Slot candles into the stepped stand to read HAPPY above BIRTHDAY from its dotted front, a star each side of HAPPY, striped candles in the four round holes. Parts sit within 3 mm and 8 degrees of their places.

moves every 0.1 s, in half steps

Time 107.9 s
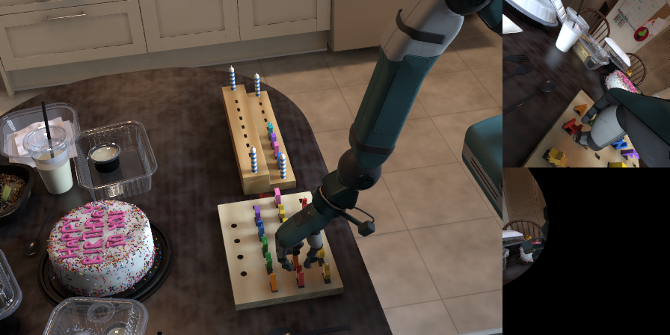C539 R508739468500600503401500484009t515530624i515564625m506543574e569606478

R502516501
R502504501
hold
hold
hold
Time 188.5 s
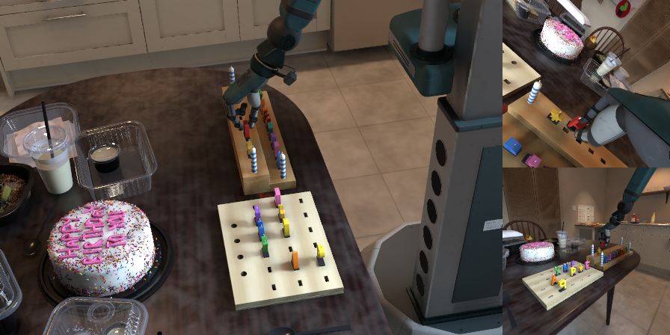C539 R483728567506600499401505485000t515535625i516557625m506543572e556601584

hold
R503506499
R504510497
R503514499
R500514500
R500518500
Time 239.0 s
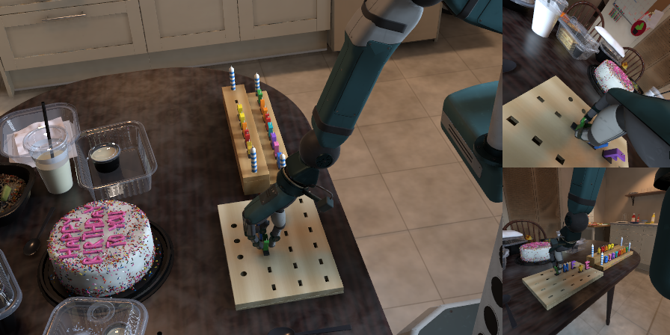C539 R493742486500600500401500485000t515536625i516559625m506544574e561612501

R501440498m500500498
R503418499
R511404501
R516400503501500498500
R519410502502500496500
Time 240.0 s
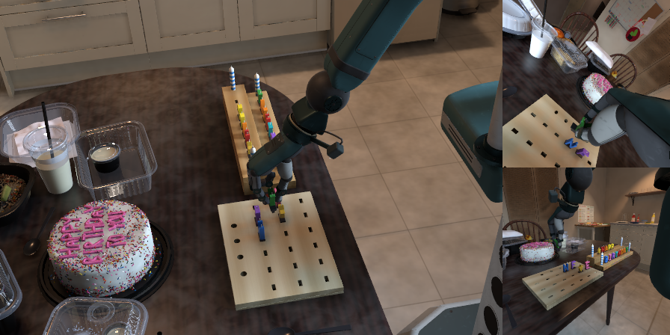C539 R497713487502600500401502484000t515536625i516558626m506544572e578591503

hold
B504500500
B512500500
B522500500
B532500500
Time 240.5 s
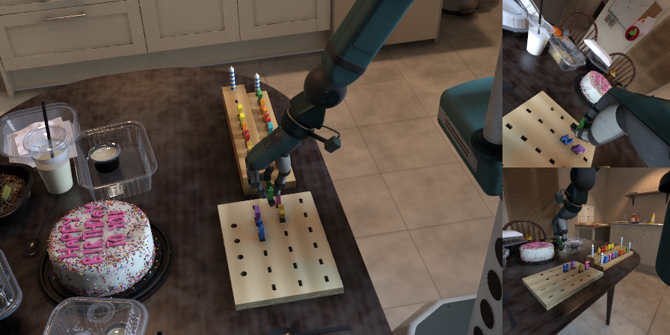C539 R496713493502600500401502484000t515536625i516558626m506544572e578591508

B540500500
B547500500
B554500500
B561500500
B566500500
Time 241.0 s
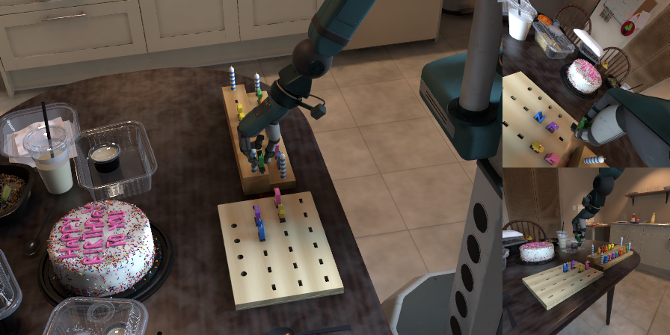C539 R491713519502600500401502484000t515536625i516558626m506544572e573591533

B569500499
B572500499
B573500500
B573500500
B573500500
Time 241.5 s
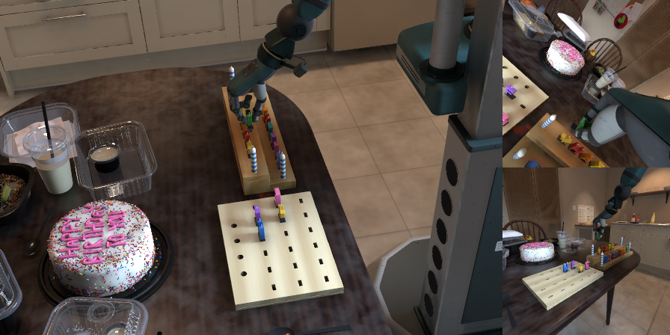C539 R485713556502600500401502484000t515536625i516558626m506544572e567591569

Rt501502499m500499499 B571500500
B566500500
B562500500
B557500500
B550500500
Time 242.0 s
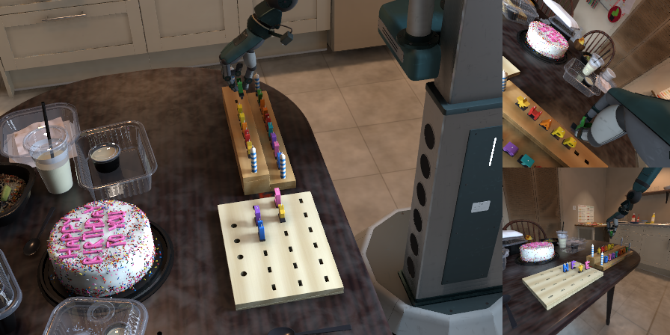C539 R480713586502600500401502484000t515536624i516558626m506543572e562591603

B542500499
B534500500
B525500500
B516500500
hold
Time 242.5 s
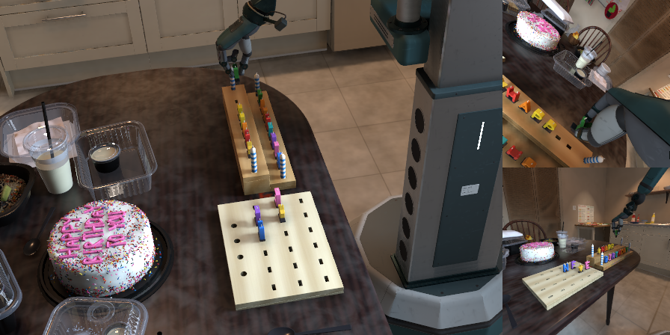C539 R478713603502600500401502484000t515536624i516558626m506543572e559591619

hold
hold
R499528506500502504500 B500500500
R498558514499502506500
R497576512499502506500
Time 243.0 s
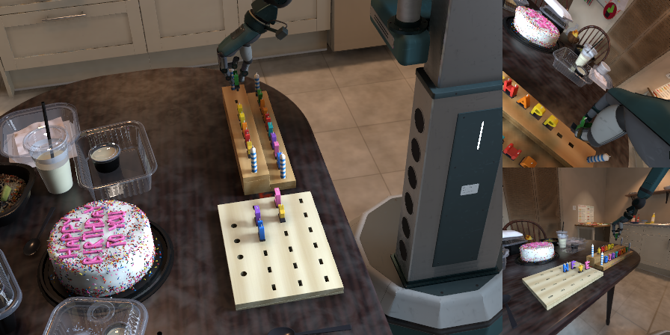C539 R477720604499600500401499485000t515536624i516558626m506543572e556594619

R499570506
R501546503
R501520503
hold
hold
hold
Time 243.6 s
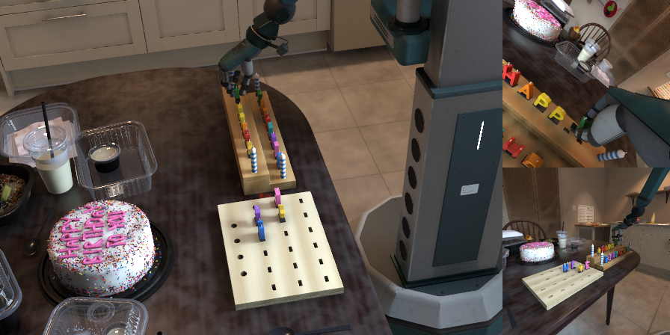C539 R477729605498600500401498486000t515536624i516558626m506543572e550600619

R500500500
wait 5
R499500502
hold
hold
hold
R503498495
R502498490499498502500
R502498490
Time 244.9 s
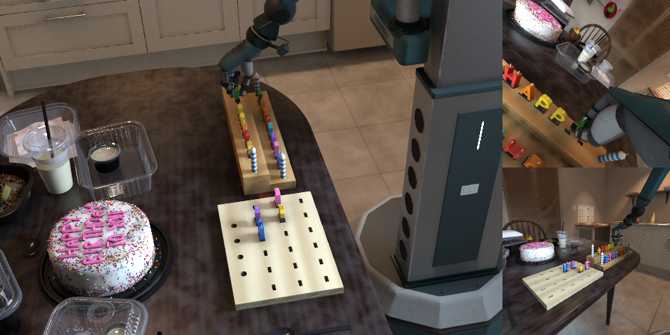C539 R477729603497600500401497485000t515536624i516558626m506543572e550600618

R501500494
hold
R501500498
hold
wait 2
R501506498
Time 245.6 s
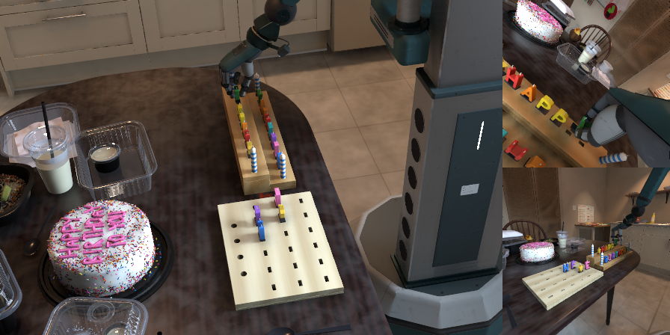C539 R477729603497600499401497485000t515536624i516558626m506543572e550600618

R500510496
R500514496
R501514498
R502518501
R500522500
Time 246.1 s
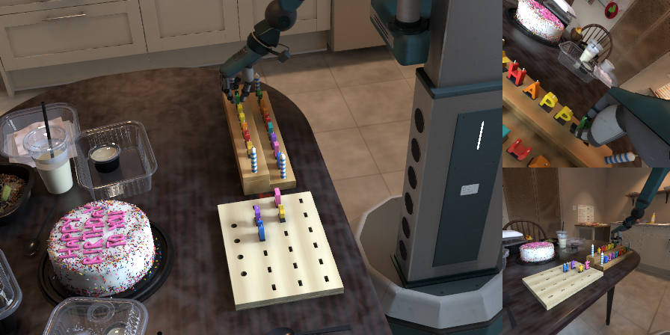C539 R477732602497600499401497485000t515536624i516558626m506543572e548603617

R500520500
R501514498
hold
hold
hold
hold
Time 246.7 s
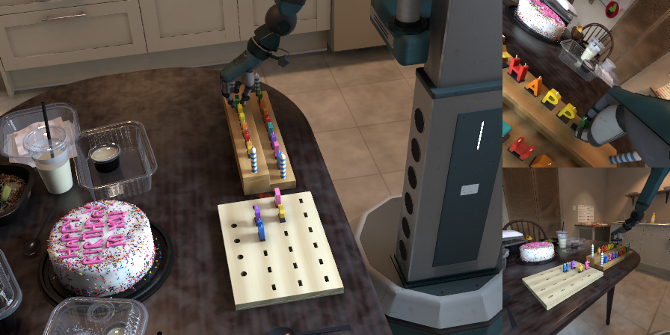C539 R477735602497600499401497485000t515536624i516558625m506543571e546605617

Rt500501500i500499500
Rt500499500i500501500
Rt500497500i500503500
Rt500495500i499506500
hold
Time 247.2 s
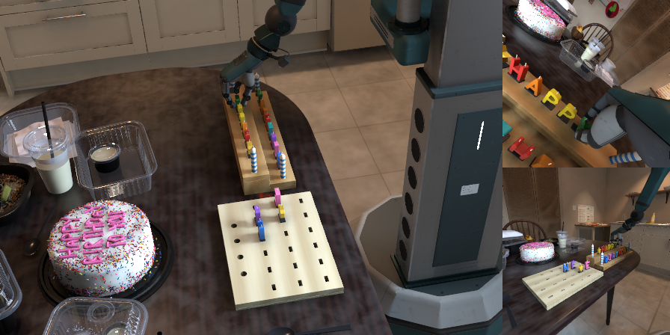C539 R477735602497600499401497485005t515533624i515562626m506543571e546605617

Rt500496500i499503500m500500501
Ri500501500m500500502
R500496500
R502478501m500500502
R504456502
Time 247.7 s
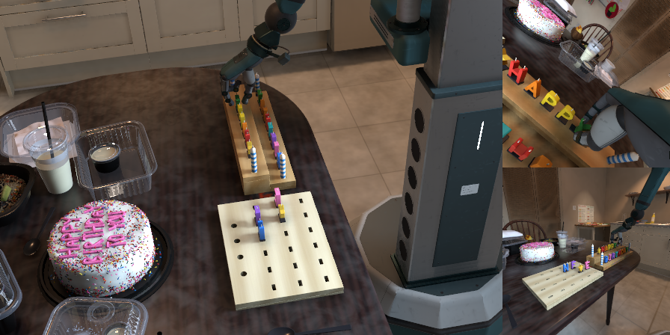C539 R477732602497600499401497485008t515530624i515564626m506543574e547604617

R518436504
R534428507502500496500
R542438509
R540458508502500496500
R524480505502500496500
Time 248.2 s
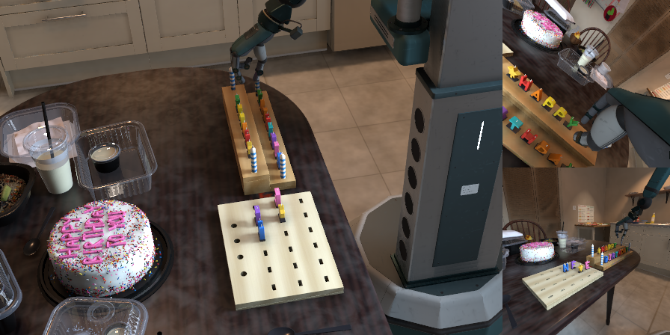C539 R486718604499600500401499484009t515530624i515564626m506543574e559591619

R508494502
hold
hold
hold
B495500500
B486500500
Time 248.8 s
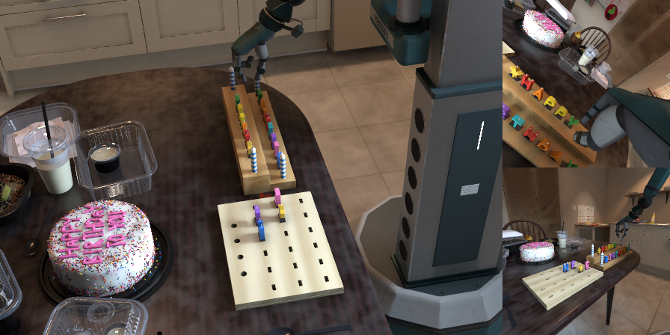C539 R486718604500600500401500484009t515530624i515564626m506543574e560590619

B474500500
B464500500
B454500500
R501500498500500500500 B447500500
B440500500
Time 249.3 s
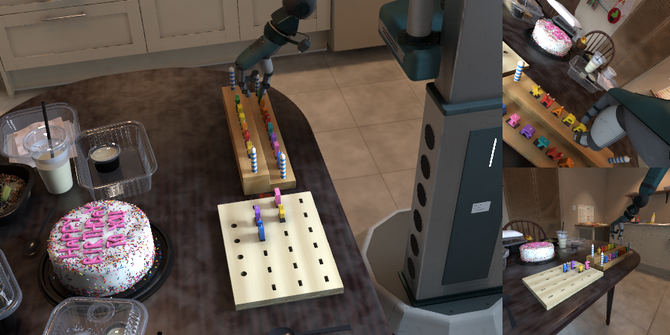C539 R489718584500600500401500484009t515530624i515564626m506543574e563590600

B434500500
B431500500
B429500500
B429500500
B431500500
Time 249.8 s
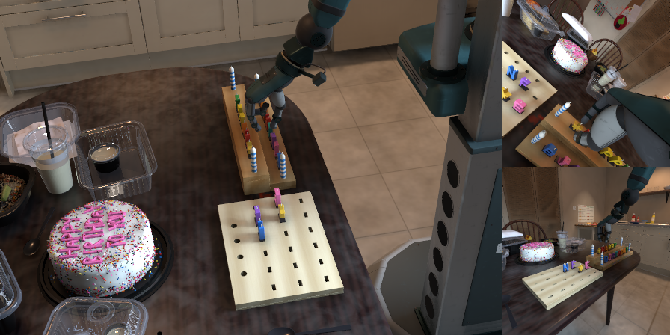C539 R495718549500600500401500484009t515530624i515564626m506543574e569590564

B435500500
B439500500
B446500499
B454500500
B464500500
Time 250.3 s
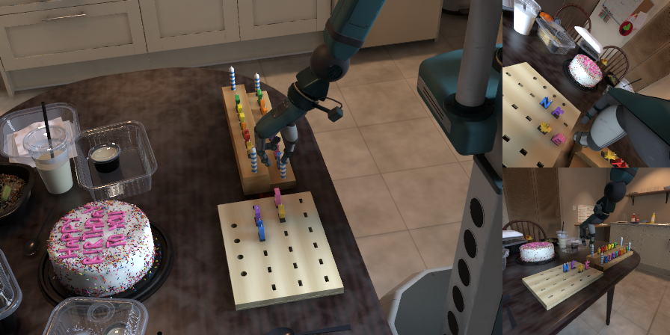C539 R500718519500600500401500484009t515530624i515564626m506543574e574590535

B474500500
R501500503 B485500500
hold
hold
hold
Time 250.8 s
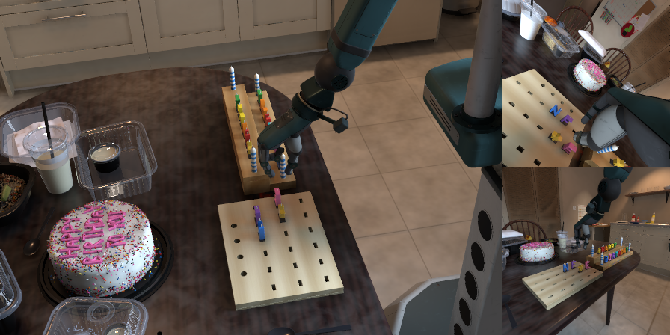C539 R501718513500600500401500484009t515530624i515564626m506543574e575590528

hold
hold
hold
R502524496
R502554492
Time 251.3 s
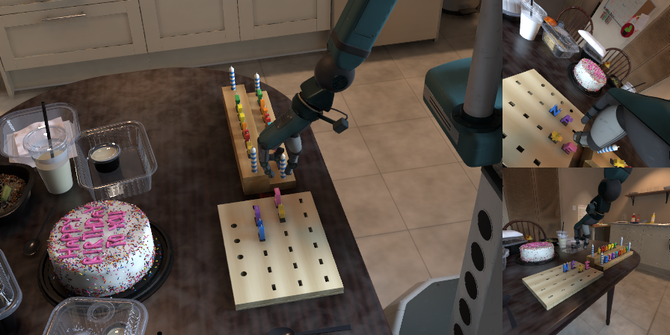C539 R502720512500600500401500484009t515530624i515564626m506543574e574591528

R500582491498500499500
R498592490
R501586494
R501568498
R502540501
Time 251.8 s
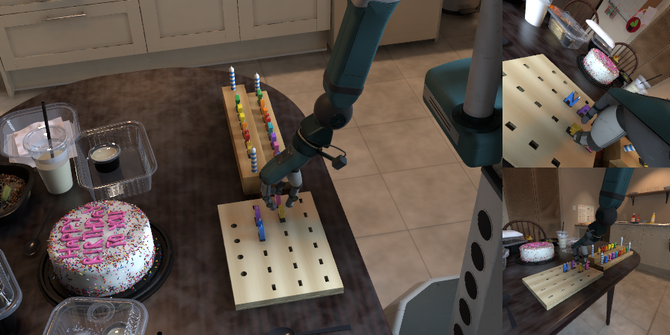C539 R501740510501600499401501484009t515530624i515564626m506543574e561606525

R500516500
R500504500
hold
hold
hold
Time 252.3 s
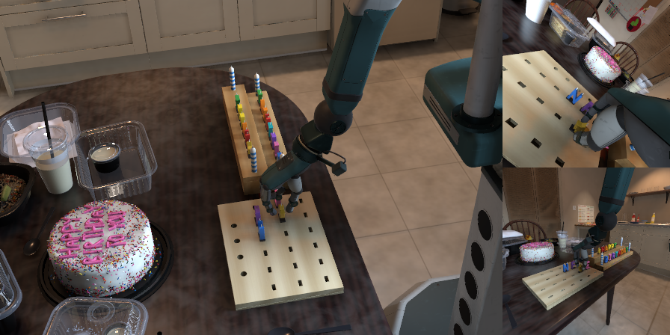C539 R501743511500600499401500484009t515530624i515564626m506543574e560608524

R504500502t500505500i500494500
hold
R504500502t500505500i500494500
Rt500505500i501494500
Rt500504500i501494500
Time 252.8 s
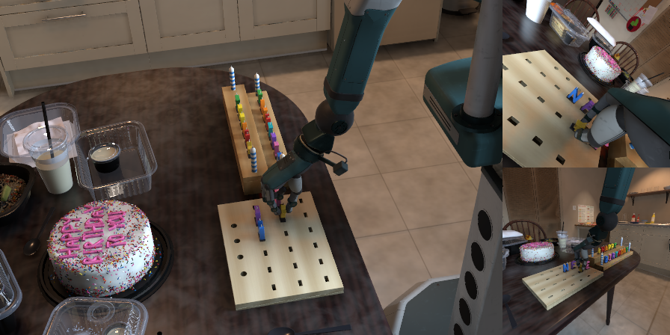C539 R502743511500600499401500484000t515535625i516558626m506543574e560608525

R500496500t500501500i500497499
R500482500t500501499i500496498m500500499
R500464500m500500498
R498436499i500498499
R496414498m500500498
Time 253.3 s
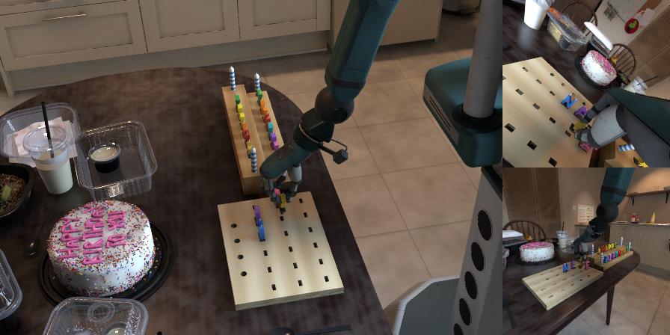C539 R502733511500600499401500484001t515534624i516556626m506543573e564602525

R480400495
R466400493501500498500
R458414491500500496500
R461434493
R478462496
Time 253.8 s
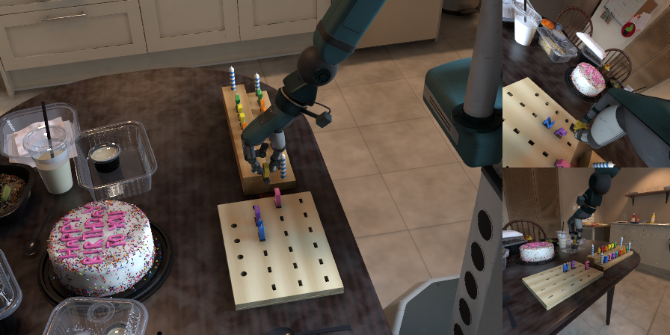C539 R494713509502600499401502484001t515534624i516557626m506543572e575591527

hold
hold
R500500500
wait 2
B502500500
B509500500
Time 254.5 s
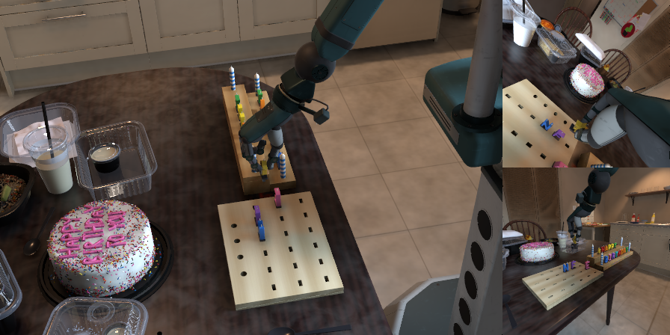C539 R493711509502600499401502484001t515534624i516557626m506543572e575590527

B518500500
B528500501
B538500501
B547500501
B554500501
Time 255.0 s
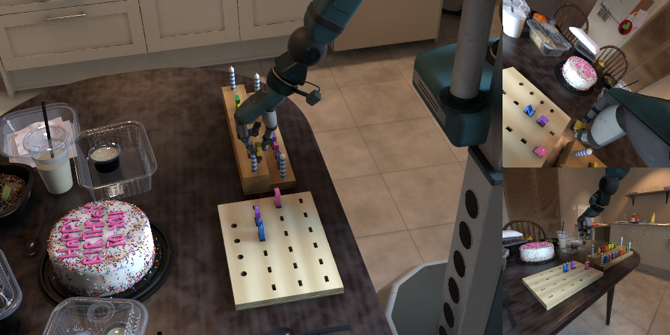C539 R490711527502600499401502484001t515534624i516557626m506543572e573590543

B560500501
B566500501
B570500501
B571500501
B572500501
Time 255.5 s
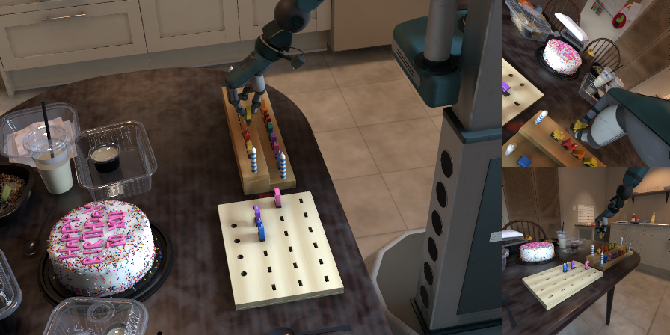C539 R485711558502600499401502484001t515534624i516557626m506543572e567590576

B572500501
B570500501
B567500502
B561500502
B555500501
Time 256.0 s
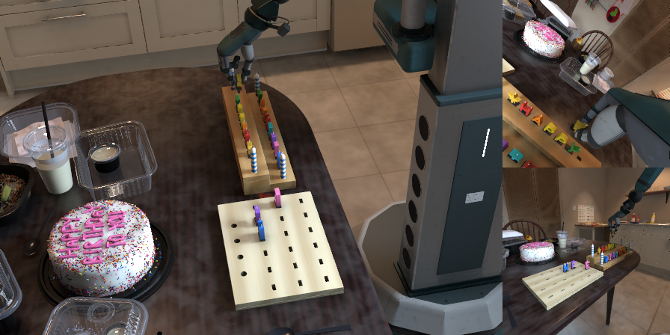C539 R479711595502600499401502484001t515534624i516557626m506543572e561590611

B548500501
B539500501
B530500500
B520500500
B510500500
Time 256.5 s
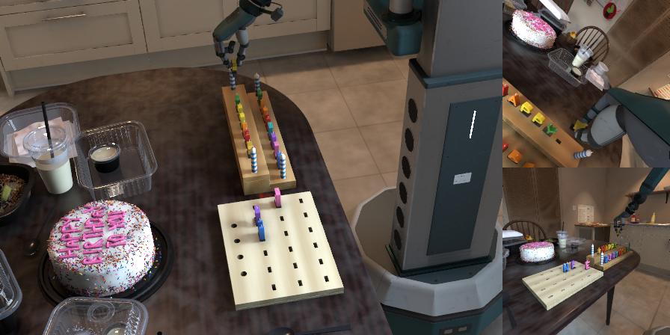C539 R476711611502600499401502483001t515534624i516557626m506543572e558590629

hold
hold
hold
hold
R499530502501502494500
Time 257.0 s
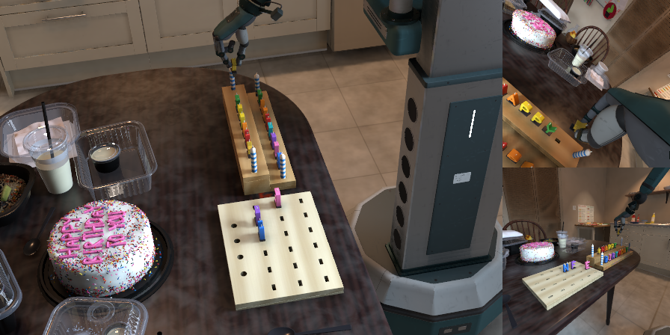C539 R476711611502600499401502483001t515534624i516557626m506543572e558590630

R496560503501504487500
R496578503501502489500
R498572504500502496500
R502546501
R500518500500500500500
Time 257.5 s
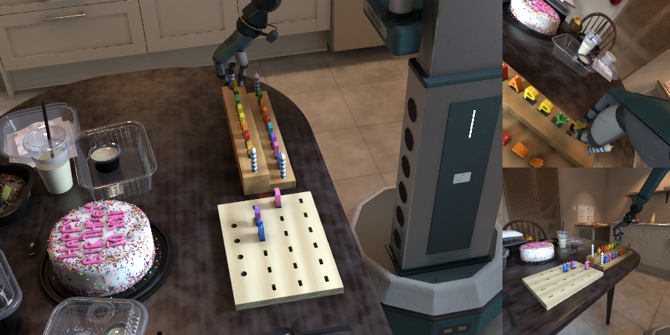C539 R475727611509600499401508485001t515534624i516557626m506543572e548600628

R500504500
hold
R502500501
hold
hold
R500500500
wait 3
R499504502
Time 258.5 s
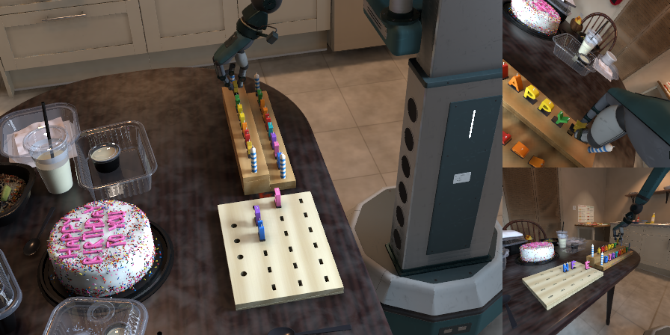C539 R475728611509600500401509485001t515534624i516557626m506543572e548600628

R501510503
R501514503
R502516501
R500518500
R500522500
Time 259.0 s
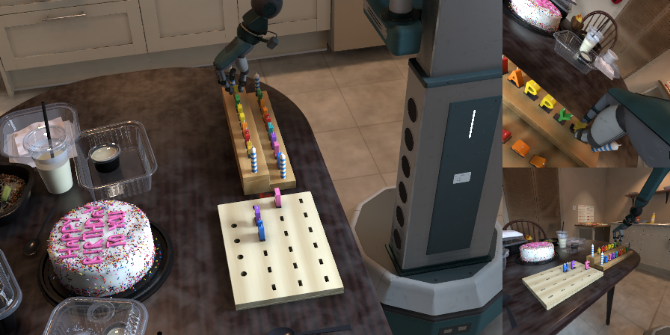C539 R475732612509600500401509485001t515534624i516557626m506543572e546602628

R500518500
R500514500
hold
hold
hold
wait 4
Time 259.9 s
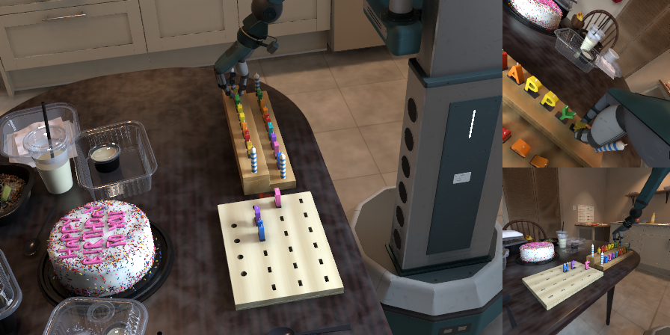C539 R475734612509600500401509485001t515534624i516557626m506543572e544604628

R501500498t501501500i500499500
Rt499500500i500499500
Rt500498500i500502500
Rt500496500i500504500
Rt500492500i499510500m500500501
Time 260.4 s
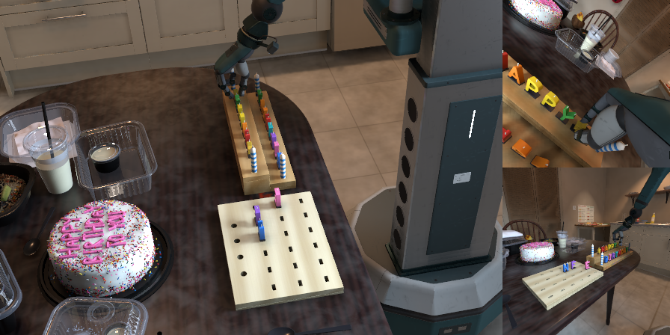C539 R475734611509600500401509485004t515532624i516559626m506543572e544604628

Rt500494500i499509500m500500502
Rt500497500
Rt501500500i500502500
Rm500500501
hold
R500488500
R500466500
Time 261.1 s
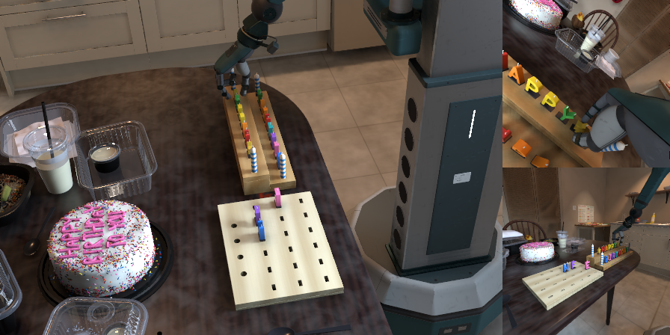C539 R475734611509600500401509485012t515527624i515566626m506543574e545604628

R500440500
R502420501
R513414501
R532416506
R556430508
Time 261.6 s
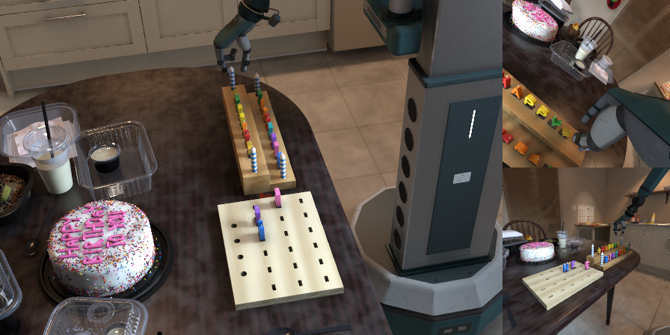C539 R478714612508600500401508485012t515528624i515566626m506543574e556591630

R575448511
R575466509
R565476508
R543486507
R521494503
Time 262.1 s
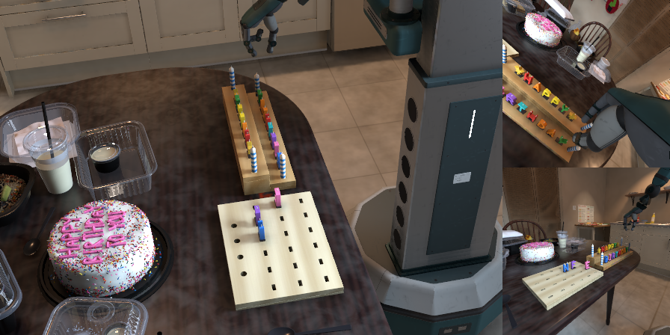C539 R494705614508600499401508485012t515527624i515566626m506543574e571581632

hold
hold
hold
hold
hold
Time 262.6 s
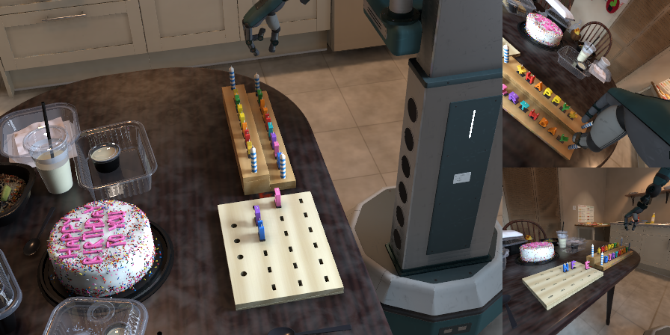C539 R495705614509600499401508485012t515527624i515566626m506543574e571581632

hold
hold
hold
hold
